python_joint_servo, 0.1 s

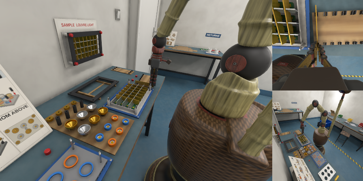R joints 28 3 43 107 1 28 -43, 411 -203 38, 0 1 -100, 24 -97 -1, 2. Torso joints 136. Base. Camera 149 530 412, 41 -76 -50, -86 -50 7
arm.servo_j([0.497, 0.060, 0.745, 1.859, 0.015, 0.481, -0.751])
arm.gripper.move(0.002)
torso.move(0.136)
base.move(0.000, 0.000, 0.000)

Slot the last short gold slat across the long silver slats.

arm.servo_j([0.497, 0.057, 0.743, 1.861, 0.016, 0.484, -0.751])
arm.gripper.move(0.000)
